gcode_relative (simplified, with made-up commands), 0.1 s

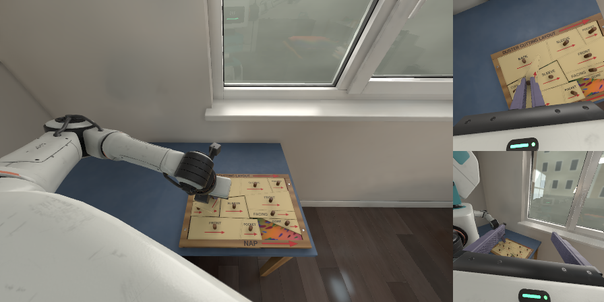R 254 -394 523, 58 80 -13, 80 -59 -8, 128. L 365 196 91, 31 8 -95, 24 -97 -1, 11. Base. Head 26 46. Camera 142 35 586, 62 31 -72, 44 -90 0

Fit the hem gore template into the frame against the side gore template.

T2 G91 G1 X2.8 Y-14.3 Z-0.4 A-0.1 B-0.1 C-3.9 S0.0
